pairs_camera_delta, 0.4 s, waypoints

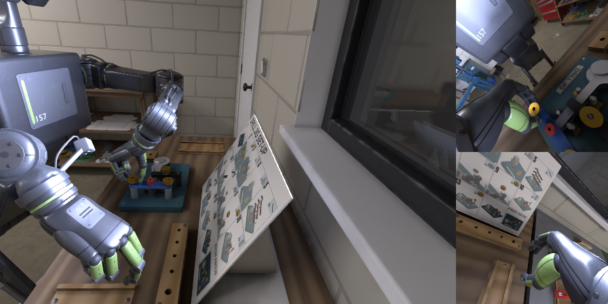R -188 189 407, -6 90 43, 98 15 -16, 50, tips 15 14 124, 24 79 125, 6 79 125, -10 41 66, -21 39 59. L -275 74 719, -6 90 43, 97 16 -19, 25, tips 17 -26 125, 25 -66 125, 7 -65 125, -10 -43 56, -21 -42 51. Base. Camera 478, 6 -90 -43

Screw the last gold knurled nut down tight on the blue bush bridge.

R: position x=+0 y=+0 z=+0 rotation rx=-0.1 ry=+0.4 rz=+0.2 thumb thumb_x=+0 thumb_y=+0 thumb_z=+0 index index_x=+0 index_y=+0 index_z=+0 middle middle_x=+0 middle_y=+0 middle_z=+0 ring ring_x=+0 ring_y=+0 ring_z=-1 little little_x=+1 little_y=+0 little_z=-1 | L: position x=+0 y=-1 z=+0 rotation rx=+1.7 ry=-20.4 rz=-10.2 grip=+5 thumb thumb_x=+0 thumb_y=+2 thumb_z=+0 index index_x=+0 index_y=-2 index_z=+0 middle middle_x=+0 middle_y=-4 middle_z=+0 ring ring_x=+0 ring_y=+0 ring_z=+0 little little_x=+0 little_y=+0 little_z=+0 | base forward=+0 left=+0 turn_left=+0.0
